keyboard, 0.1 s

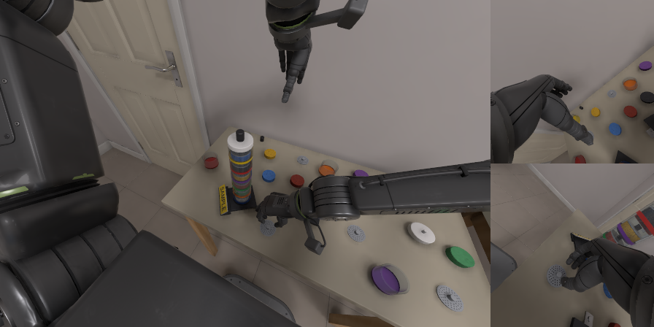R 68 439 175, 1 100 0, -90 1 44, 24, tips 13 21 105, 20 58 105, 5 57 105, -8 34 55, -18 33 50. L 100 156 352, 0 100 0, -44 0 -90, 81, tips 13 10 103, 18 -89 104, 3 -90 105, -11 -90 102, -24 -88 86. Base. Camera 488, 0 75 66, 100 0 0

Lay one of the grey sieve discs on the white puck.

R> f1 x1
